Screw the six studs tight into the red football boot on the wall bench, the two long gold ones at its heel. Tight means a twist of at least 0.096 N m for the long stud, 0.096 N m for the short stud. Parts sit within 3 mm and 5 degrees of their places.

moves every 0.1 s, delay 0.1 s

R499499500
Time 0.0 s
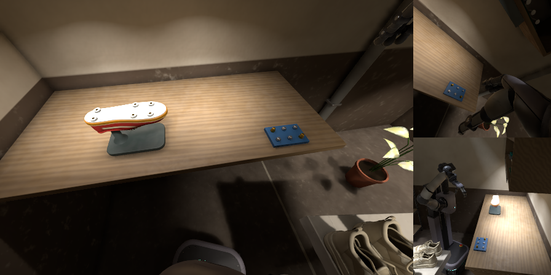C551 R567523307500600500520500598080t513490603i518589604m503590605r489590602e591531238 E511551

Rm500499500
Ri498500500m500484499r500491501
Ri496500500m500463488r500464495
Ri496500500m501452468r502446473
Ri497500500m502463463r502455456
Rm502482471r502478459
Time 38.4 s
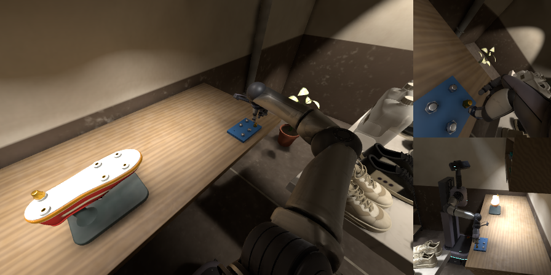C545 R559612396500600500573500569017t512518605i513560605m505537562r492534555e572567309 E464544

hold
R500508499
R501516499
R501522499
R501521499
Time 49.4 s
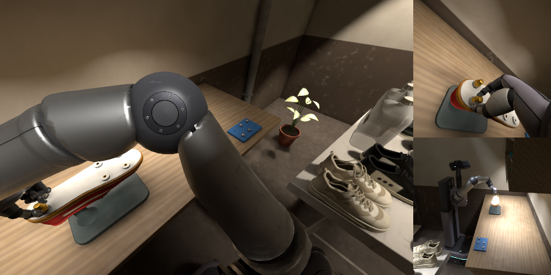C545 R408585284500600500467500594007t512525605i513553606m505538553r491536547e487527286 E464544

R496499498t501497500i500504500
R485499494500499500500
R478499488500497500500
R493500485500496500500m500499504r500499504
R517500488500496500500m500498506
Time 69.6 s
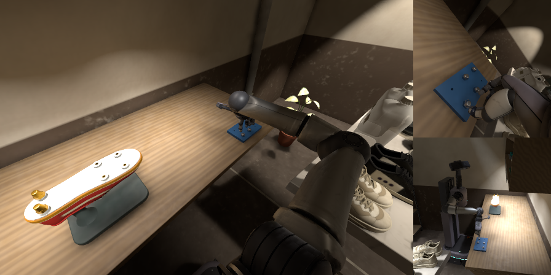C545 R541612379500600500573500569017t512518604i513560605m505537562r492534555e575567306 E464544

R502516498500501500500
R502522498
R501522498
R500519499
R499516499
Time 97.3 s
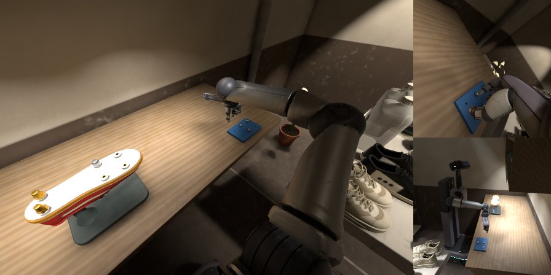C545 R530605389499600499558501581017t512518604i513560605m505536562r492534555e564553311 E464544

R534522523501509499500
R521515514501506499500
R511508507
hold
hold
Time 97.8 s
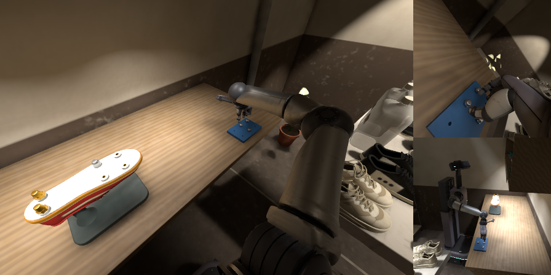C545 R541612396500600500566500575017t512518604i513560605m505536562r492534555e563555312 E464544

hold
hold
R501507499500505500500
R502515499500509500500
R502520499500509500500
R501521499
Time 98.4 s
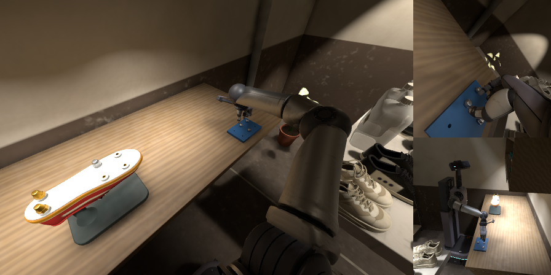C545 R542615396500600500570500572017t512518604i513560605m505536562r492534555e561556314 E464544

R500519498500503500500
R500515498
R500510499
hold
hold
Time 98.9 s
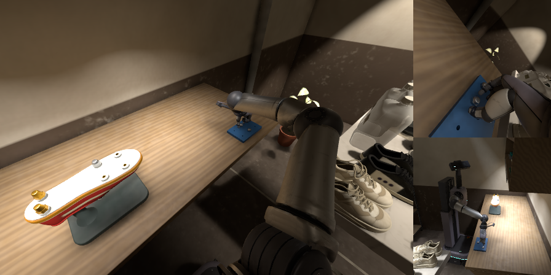C545 R542622396500600500573500569017t512518604i513560605m505536562r492534555e560557315 E464544

hold
R500501499500501500500t500504500i499496500
Rt500505500i500496500
Ri500495500
Rt500504500i500495500
Rt500504500i500494500
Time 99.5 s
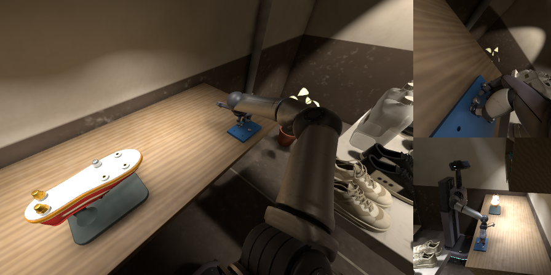C545 R542622396500600500573500568011t513523604i513557606m505536562r492534555e560557315 E464544

R499501499t500504500i500494500
Rt500504500i501493500
Rt500499500i501493500
Rt500498500i501492500
Rt500502500i500495499
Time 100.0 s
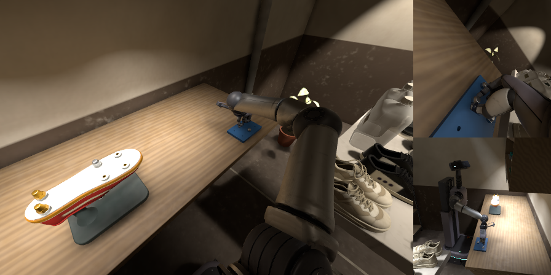C545 R542621397500600501573499568008t512524605i513552607m505536562r492534555e560557315 E464544

Rt501508498i501493497r500500499
Rt501514497i502490496m500500498r500500497
Rt501515495i502488495m500500497
Rt501513496
R499501499500499500500m500500497r500500498
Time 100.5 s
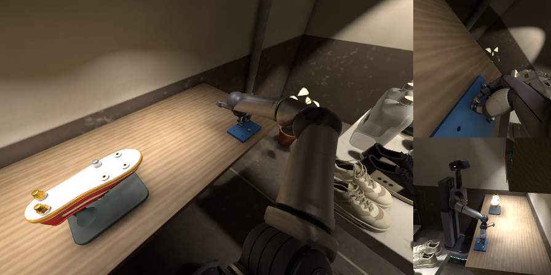C545 R542622396500600500573500568004t512526604i513551606m505536560r492534553e560557315 E464544

Ri502487496m500500497r500500498
R500501499r500500498
hold
Rm500500497r500500498
hold
hold
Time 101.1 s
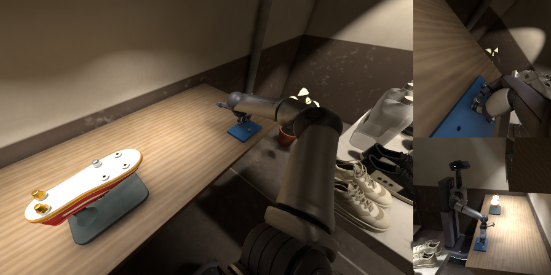C545 R542622396500600501573499569005t512526604i513551606m505537556r492534550e560557315 E464544

R499496499m500501498r500501498
R498489498499499500500
R492481494499496500500
R483473487500491500500
R469469478500485500500r500501499
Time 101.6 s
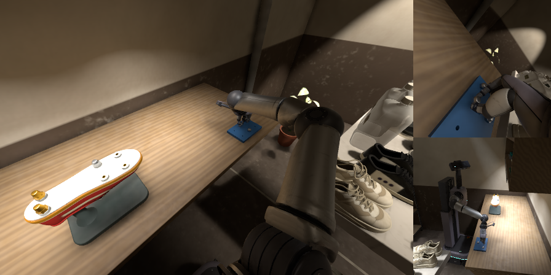C545 R541619395500600500571500570005t512526604i513551606m505538553r492535548e561556313 E464544

R458466470500481500500
R449466464500478500500e513494489
R444466461500477500500
R442468460500476500500
R441469459500476500500
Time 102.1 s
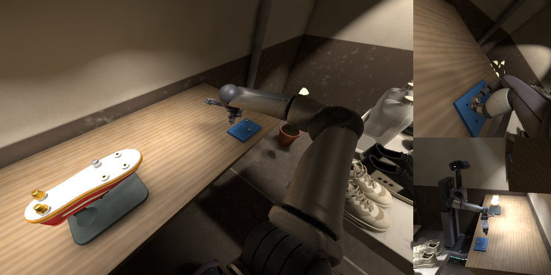C545 R524606384500600500551500586005t512526604i513551606m505538553r492536547e566553309 E464544

R440470458500476500500
R440471458499476500500
R440472458499476500500
R440472458499476500500
R439473458500475501500
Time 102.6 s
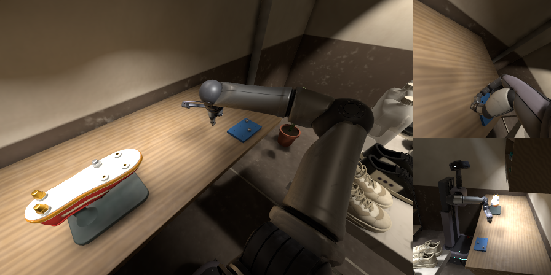C545 R501595369501600500522500598005t512526604i513551606m505538553r492536547e562545308 E464544

R439474458500475501500
R439475457500476500500
R439476457500476500500
R439477457500476500500
R438478457499476500500
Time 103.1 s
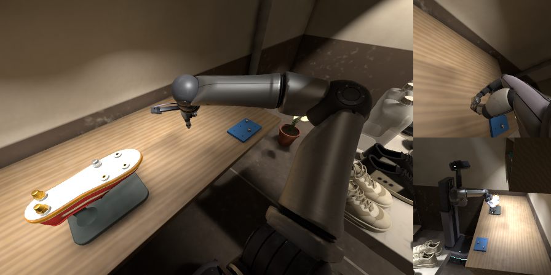C545 R478585354500600501490499599005t512526604i513551606m505538553r492536547e552536308 E464544

R438480457499476500500
R438481457499476501500
R437483456500476501500
R438484456500476501500
R439488457500476500500
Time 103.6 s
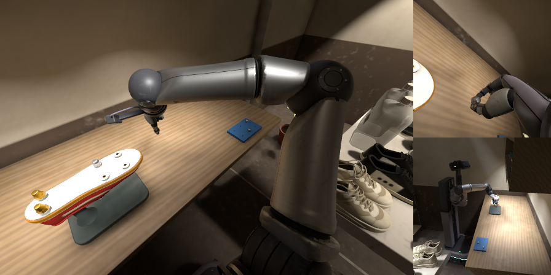C545 R454578338500600500459500591005t512526604i513551606m505538553r492536547e538529307 E464544

R443493460500476500500
R452500466500478500500
R462506473500482501500
R476506482500488501500
R487504490
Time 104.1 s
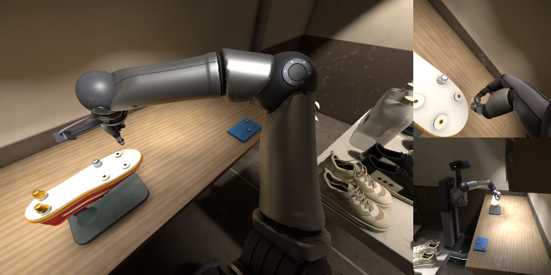C545 R435577325500600500435500576005t512526604i513551606m505538553r492536547e526528307 E464544

hold
hold
hold
hold
R499507499
R499513499
